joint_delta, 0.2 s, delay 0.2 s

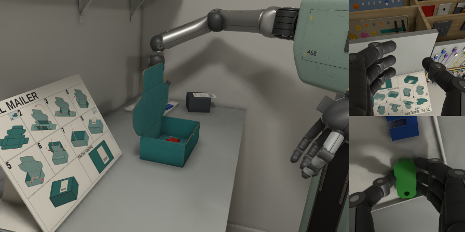R joints 93 77 -120 70 -64 10 -32, 423 -653 871, 0 0 -100, -46 89 0, 28, tips 0 -25 144, 23 20 146, 0 21 146, -23 20 146. L joints 115 76 -111 141 -67 -12 16, 448 269 1054, 42 -17 -89, 69 70 19, 39, tips 0 33 145, 23 -24 147, 0 -24 147, -23 -24 146. Torso joints 792. Base. Camera 918 638 1325, -40 -85 -33, -91 40 7

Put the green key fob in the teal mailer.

R521512509512471490494484t500511497i500497499m500494499r500494498 L500501500501500500500501t500501500i500500500m500500500r500500500
